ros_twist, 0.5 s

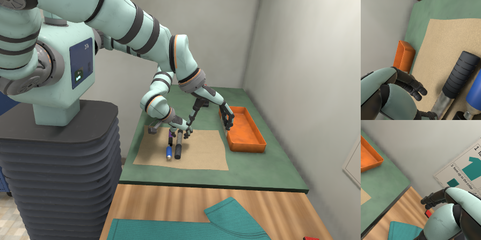R 503 -243 1069, 0 0 -100, 100 0 0, 81, tips 13 -10 103, 18 89 104, 3 90 105. L 440 1 868, 1 44 -90, -100 1 -1, 30, tips 12 -18 105, 18 -60 106, 4 -61 105. Base. Camera 415 -750 1357, 2 87 -49, 100 1 6

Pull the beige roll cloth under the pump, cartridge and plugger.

right_twist: {linear: {x: 0.005, y: -0.001, z: 0.000}, angular: {x: 0.00, y: 0.00, z: 0.00}}
right_gripper: {position: 0.081}
right_thumb: {thumb_x: 0.000, thumb_y: 0.000, thumb_z: 0.000}
right_index: {index_x: 0.000, index_y: 0.000, index_z: 0.000}
right_middle: {middle_x: 0.000, middle_y: 0.000, middle_z: 0.000}
left_twist: {linear: {x: 0.003, y: -0.001, z: 0.002}, angular: {x: 0.00, y: 0.00, z: 0.00}}
left_gripper: {position: 0.030}
left_thumb: {thumb_x: 0.000, thumb_y: 0.000, thumb_z: 0.000}
left_index: {index_x: 0.000, index_y: 0.000, index_z: 0.000}
left_middle: {middle_x: 0.000, middle_y: 0.000, middle_z: 0.000}
cmd_vel: {linear: {x: 0.000, y: 0.000}, angular: {z: 0.000}}
